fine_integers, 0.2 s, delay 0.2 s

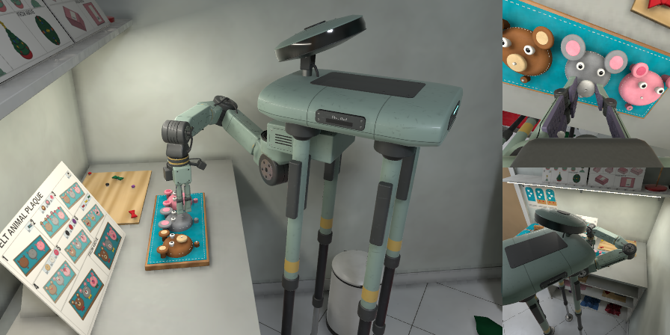R 464 214 89, 0 0 -100, 83 -55 0, 30. Base. Camera -307 1060 752, 47 -77 -43, -85 -52 1
46441,21395,8915,-27675,-14830,36,2988,0,0,0

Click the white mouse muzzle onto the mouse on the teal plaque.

46533,21444,6960,-27668,-14834,30,2109,2,8,2
